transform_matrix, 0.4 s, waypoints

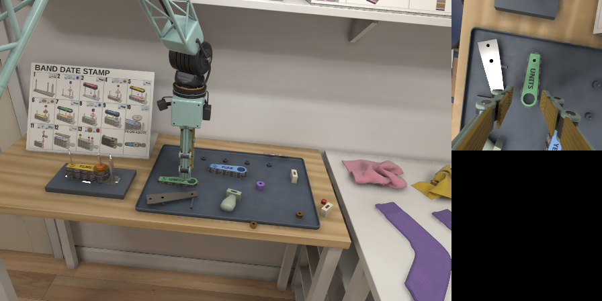R 729 -269 71, -1 1 -100, 100 3 -1, 56. Base. Camera -104 -395 644, 86 1 -52, 6 -100 8
matrix: -0.027 1.000 -0.011 0.729 1.000 0.027 0.015 -0.269 0.015 -0.011 -1.000 0.071; gripper: 0.056
base: 0.000 0.000 0.000

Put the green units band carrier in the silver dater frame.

matrix: -0.027 1.000 0.000 0.736 1.000 0.027 -0.002 -0.276 -0.002 0.000 -1.000 0.062
base: 0.000 -0.001 0.000
